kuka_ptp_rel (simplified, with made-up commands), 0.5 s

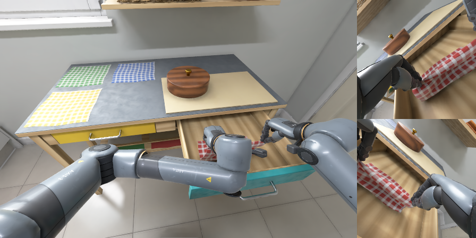R joints -19 56 11 138 47 -62 19, 472 -334 771, 15 3 -99, 97 21 15, 0, tips 15 42 124, 24 48 124, 6 49 124, -14 43 56. L joints 56 12 -76 110 11 -109 97, 451 -134 757, 16 1 -99, -98 -9 -16, 0, tips 16 -40 125, 24 -52 125, 6 -51 124, -14 -43 56. Torso joints 464. Base. Head 0 45. Camera 132 0 1221, 71 0 -71, 0 -100 0

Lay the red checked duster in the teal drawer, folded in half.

R: PTP_REL {A1 -19.07, A2 8.22, A3 10.06, A4 5.48, A5 0.80, A6 14.14, A7 5.32}
R: GRIP(0.4)
L: PTP_REL {A1 0.09, A2 -1.70, A3 -4.26, A4 3.16, A5 -2.70, A6 -4.62, A7 3.84}
SET_torso({t1 -0.8})
